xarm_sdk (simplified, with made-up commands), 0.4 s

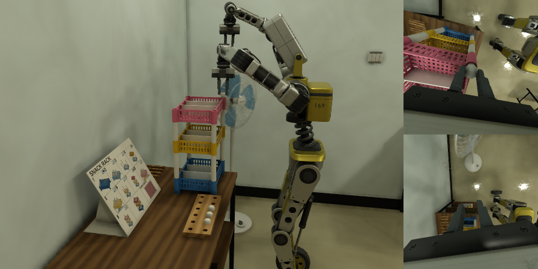R 409 -316 642, 4 -20 -98, -98 -19 0, 27. L 400 22 447, 0 13 -99, -100 3 1, 26. Base. Camera 168 1943 867, 17 -93 -32, -98 -17 -1
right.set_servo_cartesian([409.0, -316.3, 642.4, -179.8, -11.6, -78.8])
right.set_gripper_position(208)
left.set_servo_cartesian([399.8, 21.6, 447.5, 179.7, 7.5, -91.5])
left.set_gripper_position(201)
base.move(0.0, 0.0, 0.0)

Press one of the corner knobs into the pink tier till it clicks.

left.set_servo_cartesian([400.0, 22.0, 424.6, 179.7, 7.6, -91.6])
left.set_gripper_position(2)
base.move(0.0, 0.1, 0.0)
